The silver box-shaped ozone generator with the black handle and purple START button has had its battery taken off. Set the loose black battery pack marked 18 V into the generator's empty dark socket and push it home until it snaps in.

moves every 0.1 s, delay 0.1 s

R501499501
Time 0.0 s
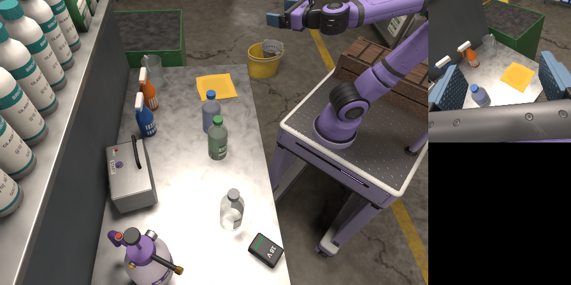C553 R551625481428523565566495575094e690602459

R501502496
R500507488498500499500
R499515478496500496500
R499521470494499494500
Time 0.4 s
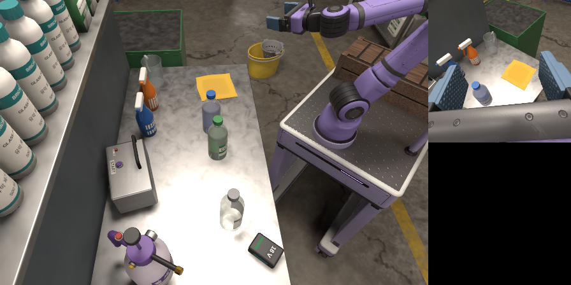C553 R550628476428527564566495575094e688601459

R498528464491499492500
R496534460489498490500
R495538459488498489500
R496538460488499489500
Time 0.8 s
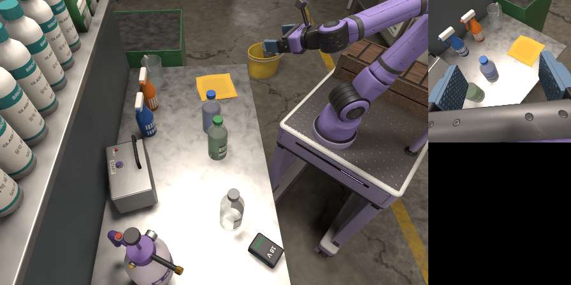C553 R549642459432545558563497577094e680598461

R495539460488499489500
R495538460489499490500
R496538460491499492500
R497537459493499493500
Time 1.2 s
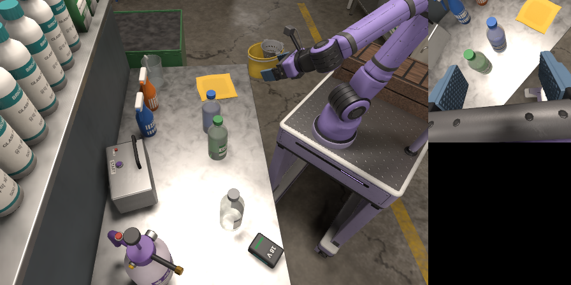C553 R546659441439563548562500578094e665592460

R497535460495500494500
R497536459495500495500
R497535459
R498534460498500498500
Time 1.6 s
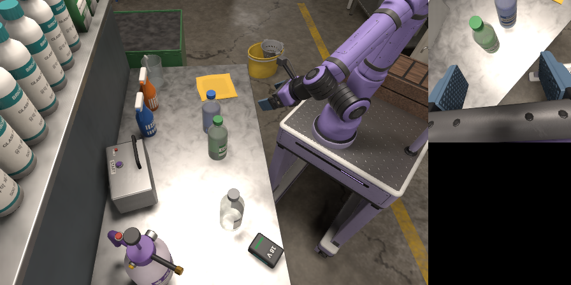C553 R545675423443570544562501578094e646589455

R499534459498500498500
R499534458
R499532459
R500532459
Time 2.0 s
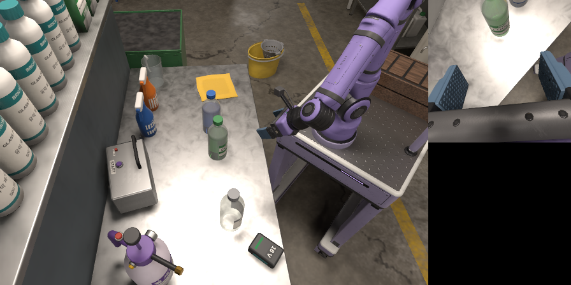C553 R544690405445571543562501578094e623589446

R500532458
R500532458500499500500
R501533458e449519468
R502531460
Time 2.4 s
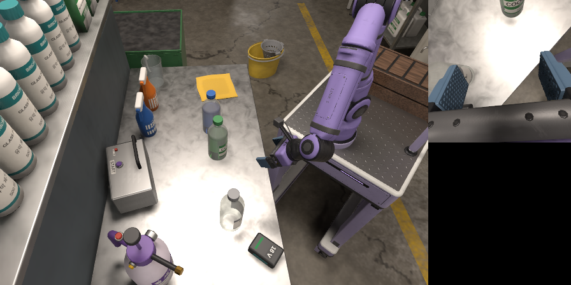C553 R544705386445571543562501578094e600595432

R501531459500500501500
R502531458501499501500
R503532457
R503532458
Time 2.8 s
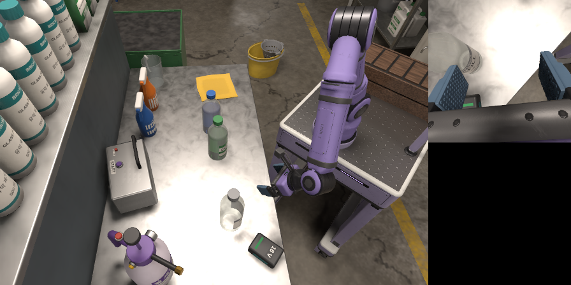C553 R545719367444571543562501579094e585607415

R503532458
R503532458
R503532458499499499500
R503533457e483537464
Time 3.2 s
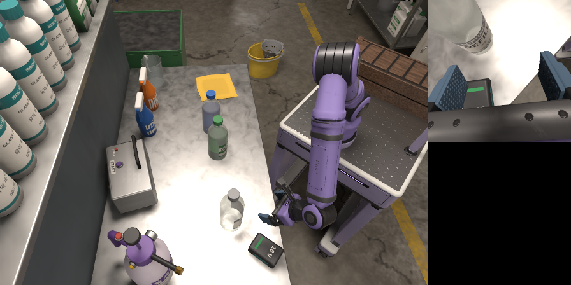C553 R546733349444571543561500579094e576621398

R503530460499499499500
R503527465499499498500
R502521472
R501517477499499499500
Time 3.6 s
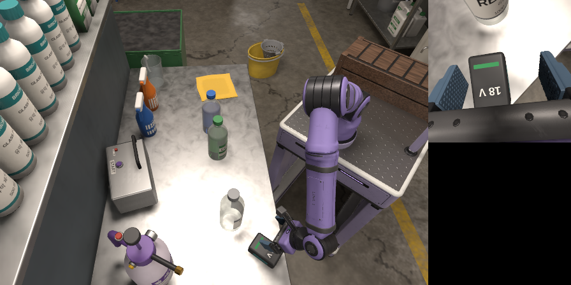C553 R547746333446573542561500579094e572635385

R501511483
R501507489499500499500
R501503495
R500501499
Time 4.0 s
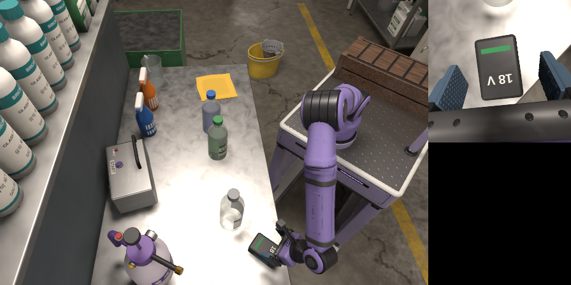C553 R547750327446574541561500579094e571640381

hold
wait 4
R501498501
hold
R501498501
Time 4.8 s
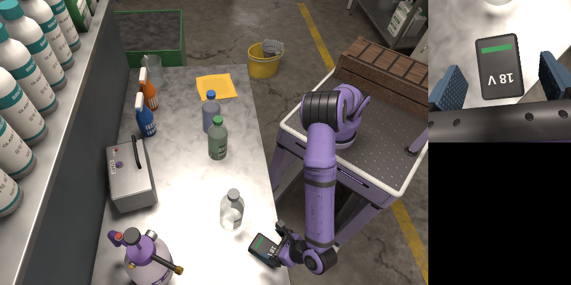C553 R547749327446574541561500580094e571640381

hold
hold
R498504500
R494510500
R494516500
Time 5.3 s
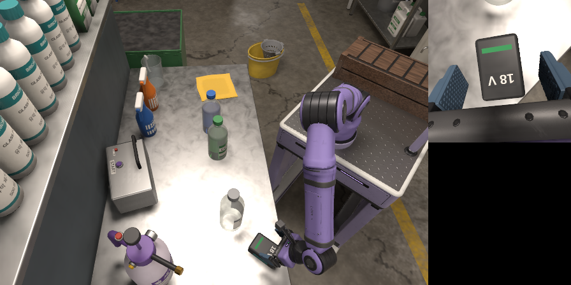C553 R545752327446574541561500579094e571641380

R496521500
R498526500e492520491
R499527500e492520491
R501522501e495517492
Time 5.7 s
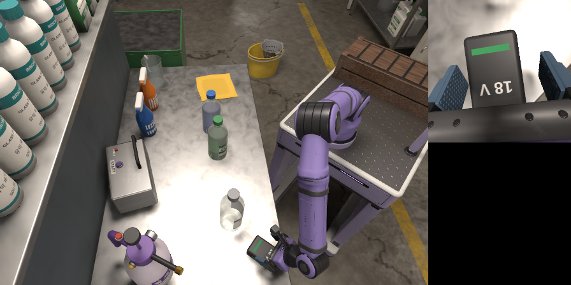C553 R544762327446574541561501580094e568649377

R502517502500500500500
R502512503
R502507503501500499460
R502503503501500499460
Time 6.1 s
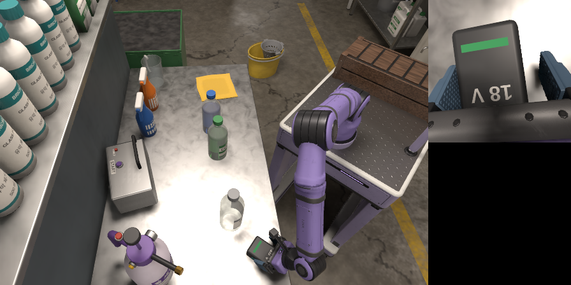C553 R543767326445574540560501580094e568652375

R503502503501500499460
R503501504501500499460
R503501503500500500490
R503501503500500500490
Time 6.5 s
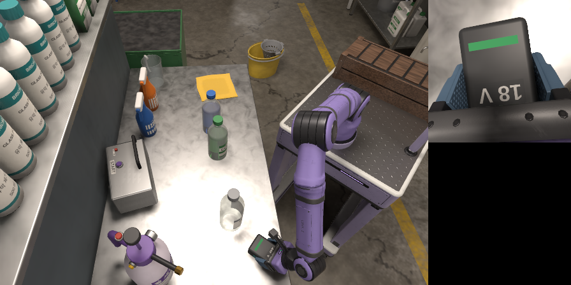C553 R543767326445574540560501580075e568652375

R503501503501500499490
hold
hold
hold
hold
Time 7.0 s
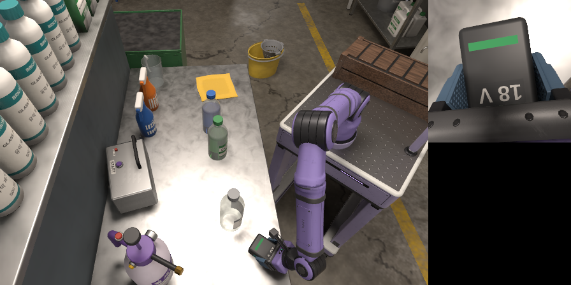C553 R544767327445574540560501580075e568652375

R500494501
R499486500
R495473498500499500500
R491464497500497500500
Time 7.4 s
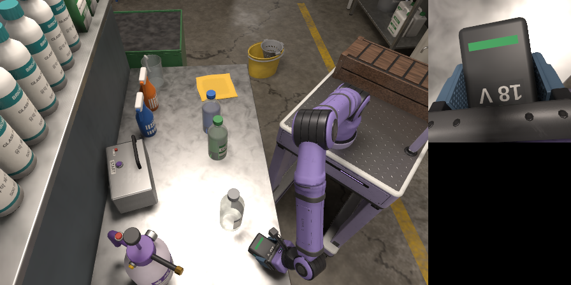C553 R543765327446574541560500580075e568651376

R482457496500496500500e499478518
R474454495500494500500
R469455495500493500500
R466456495500492501500
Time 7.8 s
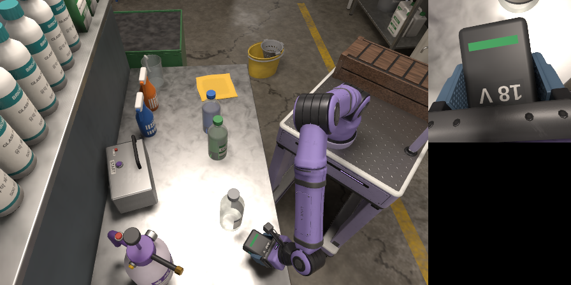C553 R534746325444574537554499584075e568639385

R462460497500491501500
R461464500500491501500
R458466504500490501500e490489522
R456468508500489501500
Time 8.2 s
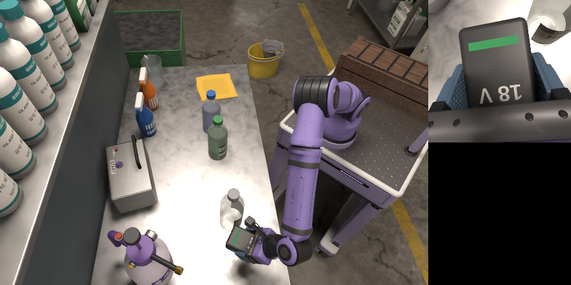C553 R517730324439573529542499591075e565633394

R455473513499489500500
R456476517499489500500
R456480521499489501500
R456483524499489501500e487494529
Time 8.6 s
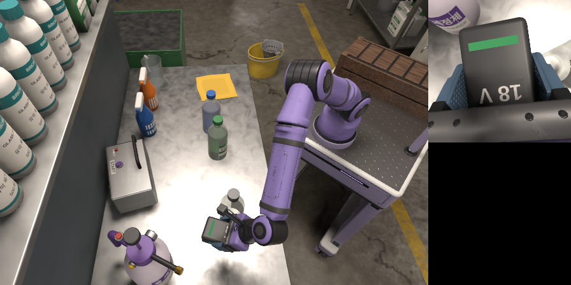C553 R497720330435574518527500596075e561628405

R457486526499490501500
R457489529499490500500
R459492530500489500500
R458493531500489501500
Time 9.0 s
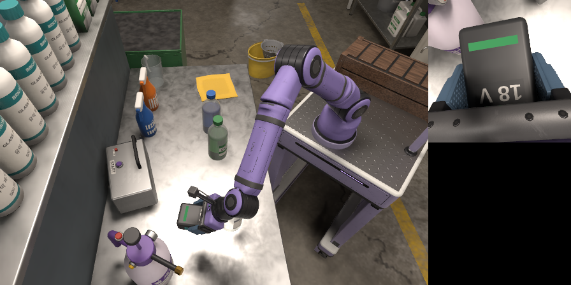C553 R478715341433574507511501599075e556627418

R458494531499490501500e484504529
R460495530499490500500
R458497532500490500500
R459498531500490500500
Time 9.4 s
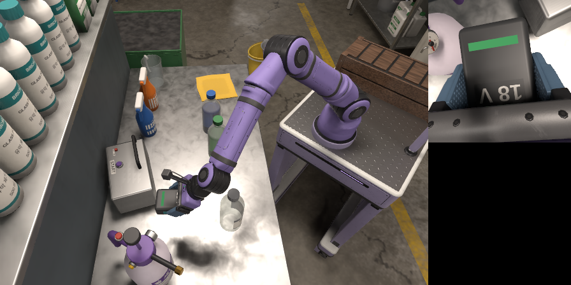C553 R459714354432573496495501600075e549629430

R459499531500491500500
R459499531500491500500e479518528
R459501529500491500500e477523529
R459501528499492501500e478526527
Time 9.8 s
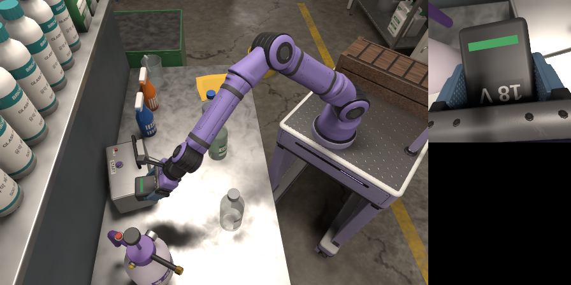C553 R440714367434574487481500598075e540636442

R461502526500493501500
R467502522500495501500
R474502516500497500500
R480501513500498500500
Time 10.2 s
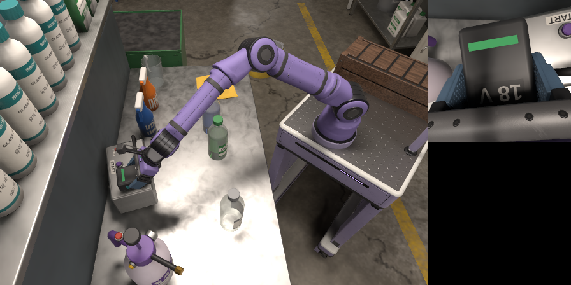C553 R424716378435574481472500596075e532647450

R487500508
R492499505500499501500
R497498502
hold
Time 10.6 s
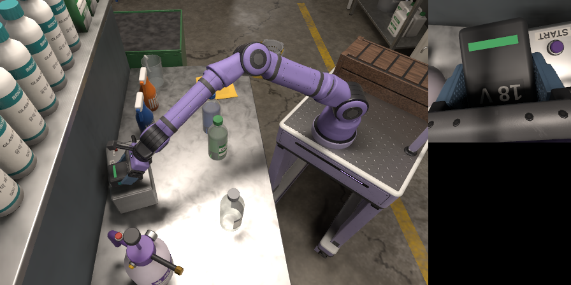C553 R418717381436574480470500595075e530652452

hold
hold
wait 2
R503497498
R503496498
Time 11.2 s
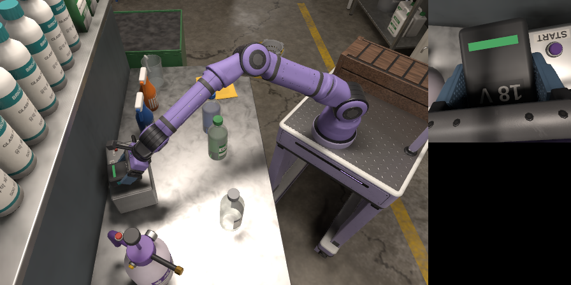C553 R418718381435574480470500595075e530651451

hold
hold
hold
R501502502
R501508504499501500500
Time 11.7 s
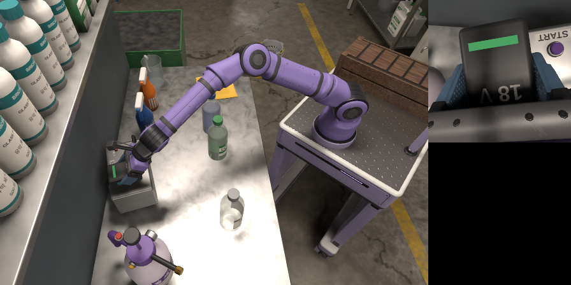C553 R418717381435574480470500595075e530652451

R501513504
R501516502500501500500
R501520501
R502522500e494512498
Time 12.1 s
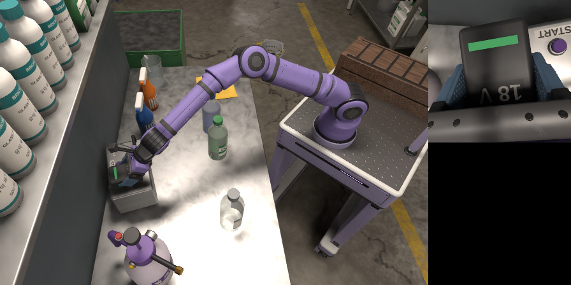C553 R417725382436574480471500596075e529654450

R502519501e495511499
R502512500
R502506500
R502505500
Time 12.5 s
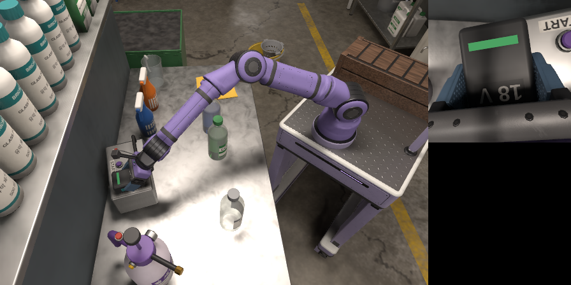C553 R417733382436574480471500596075e527658450

R502505500
R502509500
R502514500500500498500
R502519500
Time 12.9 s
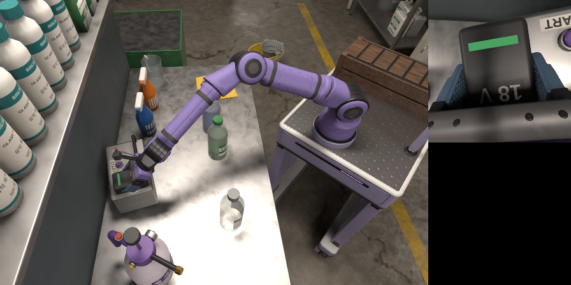C553 R417734382434573480471500596075e527658449

R502522500
R502524500
hold
R502522500
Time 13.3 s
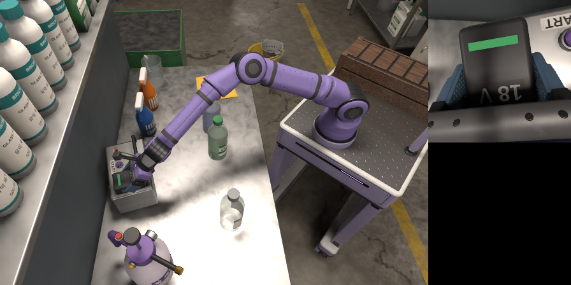C553 R417734382435573480471500596075e527658449

R502517500
R502510500
R502505500
R502501500500500499500
R502499500
R502497500
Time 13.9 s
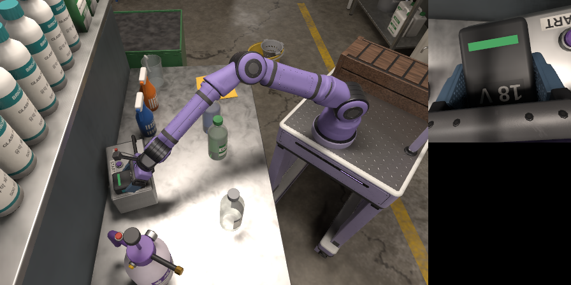C553 R417734382435573480471500596075e527657449

hold
hold
R501498500500500499510
R501498500500500499506
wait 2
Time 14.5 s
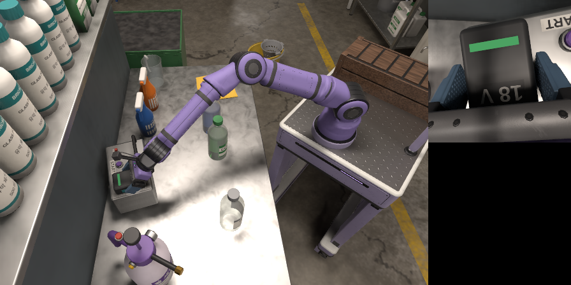C553 R417734382435574480471500596081e527658449

R503494501
R505486501
R508476502
R513467503
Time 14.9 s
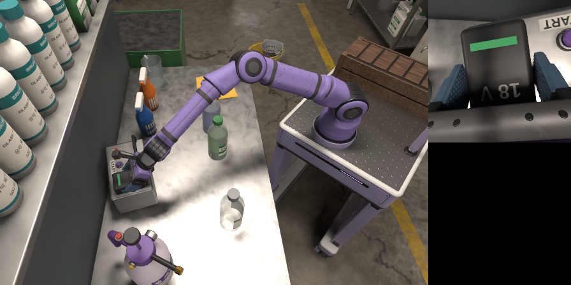C553 R418731382435574480471500596081e529654450

R519459505e515471513
R524454507e519467516
R525457508500500500513
R525464507
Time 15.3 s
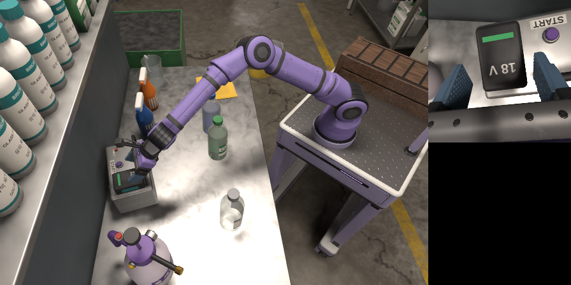C553 R426713385435574480471500596081e537640456

R521473506
R516480505
R510489502
hold
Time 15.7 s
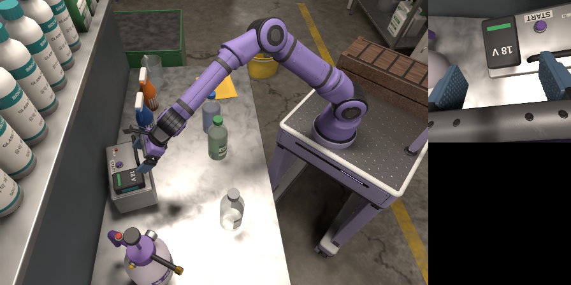C553 R434703387435574480471500596094e543632459

hold
hold
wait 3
R501498501
hold
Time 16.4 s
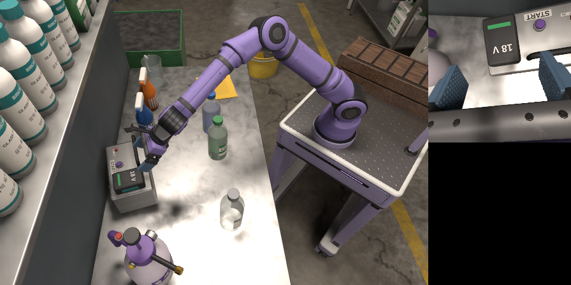C553 R434703387436574480471500596094e543632459

hold
hold
hold
hold
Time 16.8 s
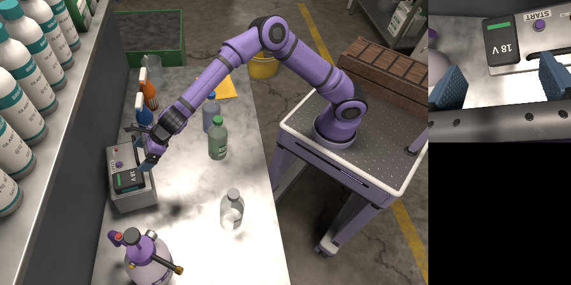C553 R434703387436574480471500596094e543632459

hold
hold
hold
hold
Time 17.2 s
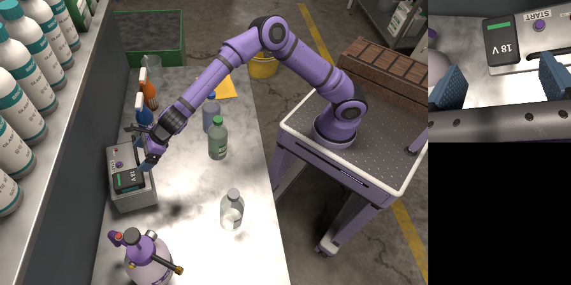C553 R434703387436574480471500596094e543632459

done
